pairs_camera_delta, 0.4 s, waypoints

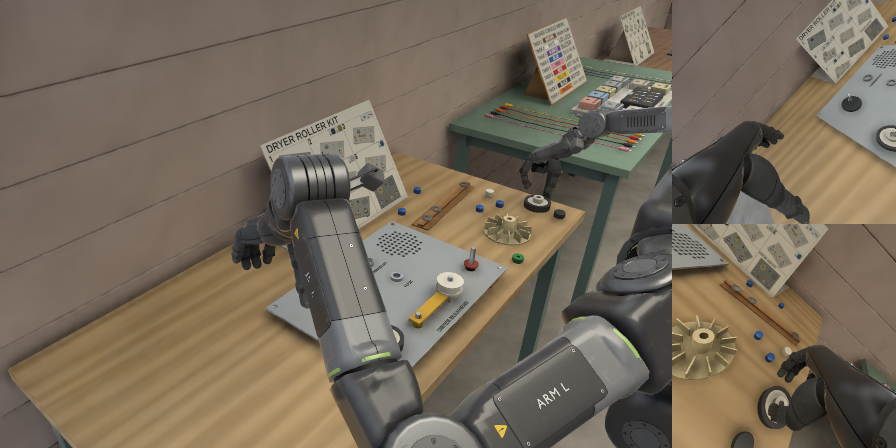R 552 -104 1487, 0 86 51, -83 -29 49, 39, tips 15 19 125, 24 74 125, 7 74 125, -10 40 67, -21 39 60. L -75 76 772, 1 85 53, 58 43 -70, 96, tips 15 12 123, 21 -106 124, 4 -106 125, -13 -107 122, -28 -104 102. Base. Camera 774, -1 -85 -52

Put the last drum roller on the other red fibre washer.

R: position x=+21 y=-1 z=+32 rotation rx=+0.7 ry=+0.4 rz=+0.2 grip=-1 thumb thumb_x=+0 thumb_y=+0 thumb_z=+0 index index_x=+0 index_y=+0 index_z=+0 middle middle_x=+0 middle_y=-1 middle_z=+0 ring ring_x=+0 ring_y=+1 ring_z=-1 little little_x=+0 little_y=+0 little_z=+0 | L: position x=+0 y=+0 z=+0 | base forward=+0 left=+0 turn_left=+0.0
